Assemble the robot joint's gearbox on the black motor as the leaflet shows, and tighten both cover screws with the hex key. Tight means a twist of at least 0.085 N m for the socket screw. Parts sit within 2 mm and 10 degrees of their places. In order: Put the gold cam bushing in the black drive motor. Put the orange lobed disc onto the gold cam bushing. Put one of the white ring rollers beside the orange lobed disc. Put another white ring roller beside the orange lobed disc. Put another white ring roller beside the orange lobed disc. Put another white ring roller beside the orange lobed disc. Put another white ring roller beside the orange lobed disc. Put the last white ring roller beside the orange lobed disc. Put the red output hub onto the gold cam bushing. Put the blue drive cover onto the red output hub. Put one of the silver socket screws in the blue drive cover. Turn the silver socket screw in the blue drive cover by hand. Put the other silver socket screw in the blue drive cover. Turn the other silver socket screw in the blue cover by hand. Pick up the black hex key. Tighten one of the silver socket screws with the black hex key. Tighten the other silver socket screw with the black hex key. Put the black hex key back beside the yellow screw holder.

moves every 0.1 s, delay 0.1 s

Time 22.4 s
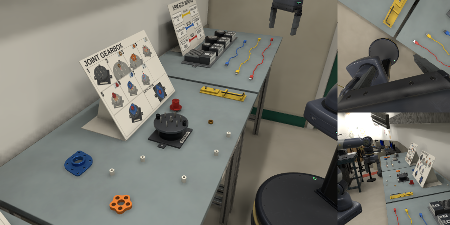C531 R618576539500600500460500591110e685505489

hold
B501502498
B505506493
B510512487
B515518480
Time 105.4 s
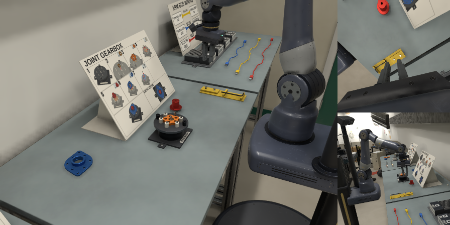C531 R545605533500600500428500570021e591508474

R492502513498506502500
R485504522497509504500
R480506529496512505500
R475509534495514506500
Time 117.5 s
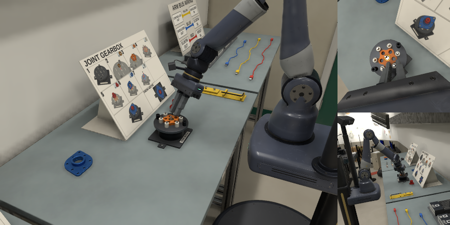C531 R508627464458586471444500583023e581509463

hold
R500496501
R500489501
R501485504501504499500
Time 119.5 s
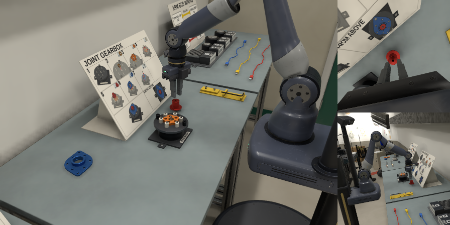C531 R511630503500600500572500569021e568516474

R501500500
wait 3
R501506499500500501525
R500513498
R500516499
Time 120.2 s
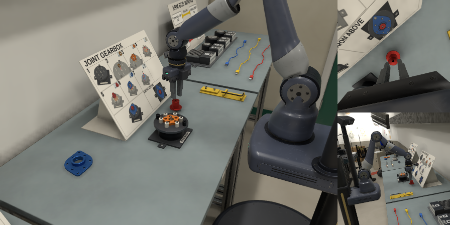C531 R511632503500600500572501569028e568516474

R500515500
R501513500
R501510500
R501505500
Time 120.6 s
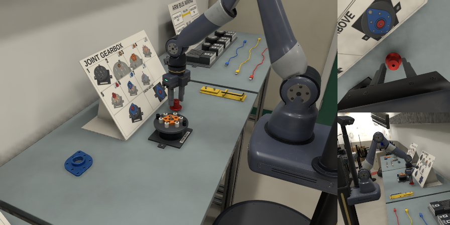C531 R511638502500600500572501569046e564518476

hold
hold
R501500500500500500475
hold
hold
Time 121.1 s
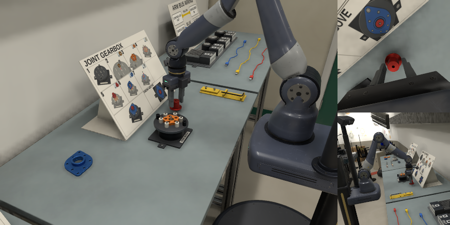C531 R511639502500600500572500569036e563519476

hold
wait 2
R501498500
R501491499
R500482498
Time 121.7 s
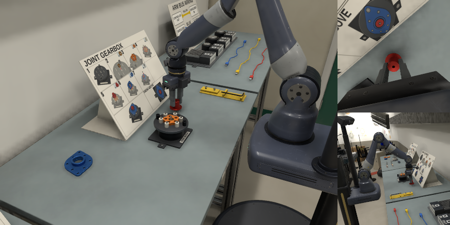C531 R511639502500600500572501569029e564519476

R499471491
R499463482
R498463471500499500500
R497468461
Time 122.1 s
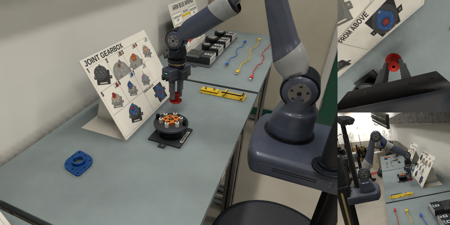C531 R511628498500600500572500569029e570514471

R496475454500499500500
R495482451
R495488449
R495493450499499500500
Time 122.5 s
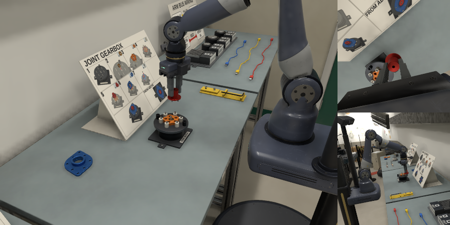C531 R508617479500600501571500570029e577510462

R496499456
R496503464
R498507476
R499508487
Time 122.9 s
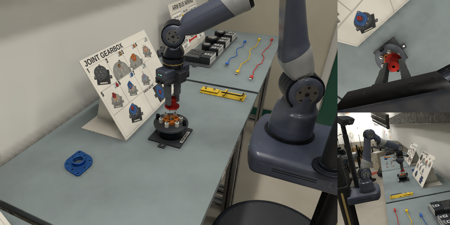C531 R506616460500600500571500571029e577510456

R500505495
hold
hold
hold
hold
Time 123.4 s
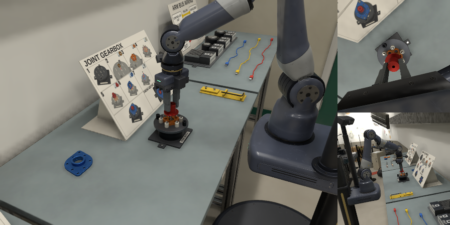C531 R505618457500600500571500571029e575511455

hold
hold
R501499501
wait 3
R500500501
R500502501
R501504501
R501505500
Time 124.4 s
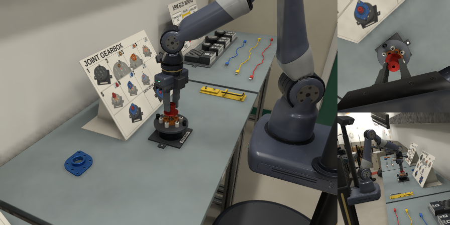C531 R505619457500600500571500571029e575511455

R501505500
R501505500
R501504501
R500504501
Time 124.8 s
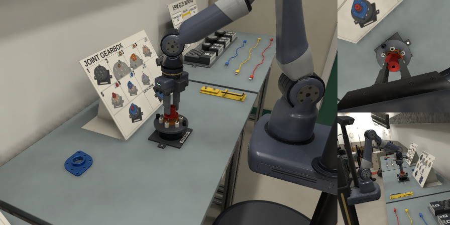C531 R505621457500600500571500571029e573511455

R501505501
R501505500
R501505500
R501505501
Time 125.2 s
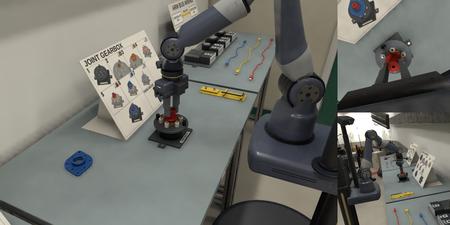C531 R505624457500600500571500571029e572512455

R501503501
hold
R501500500
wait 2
R501499501500500500517
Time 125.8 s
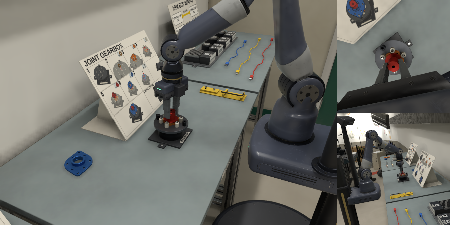C531 R505625457500600500571500571029e571512455

hold
hold
R500500500
R500497500
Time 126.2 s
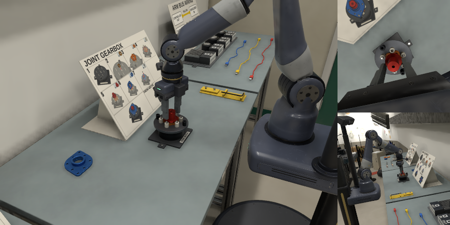C531 R505625457500600500571500571046e571512455

R501491500
R501482501
R501474501
R501470501
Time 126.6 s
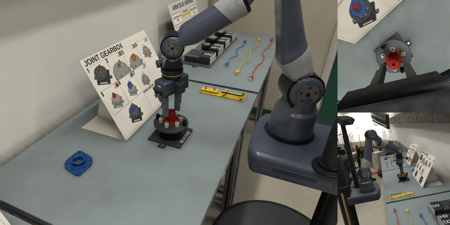C531 R505621457500600500571500571046e573511455

R501473500
R501478500
R501484500
R501491501
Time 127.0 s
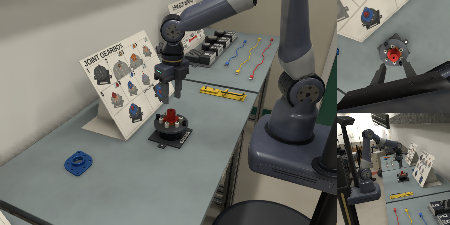C531 R505609457500600500571500571046e579509455

hold
hold
R500500500
hold
hold
